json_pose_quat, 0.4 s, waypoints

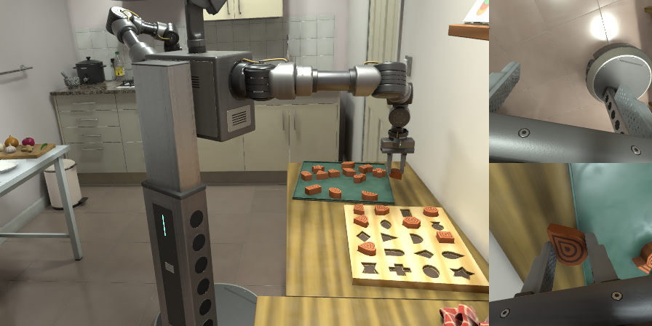R 499 -539 868, 1 0 -100, -52 85 -1, 34. L 371 517 1097, 0 0 -100, 0 -100 0, 110. Base. Camera -939 -1059 1433, 71 62 -34, 65 -76 -5
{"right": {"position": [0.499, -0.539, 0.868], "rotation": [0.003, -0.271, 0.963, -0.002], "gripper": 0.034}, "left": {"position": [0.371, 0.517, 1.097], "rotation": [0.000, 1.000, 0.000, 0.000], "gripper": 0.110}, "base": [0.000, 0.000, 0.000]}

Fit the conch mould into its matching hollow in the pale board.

{"right": {"position": [0.386, -0.632, 0.868], "rotation": [-0.001, -0.413, 0.911, -0.002], "gripper": 0.025}, "left": {"position": [0.371, 0.517, 1.096]}}
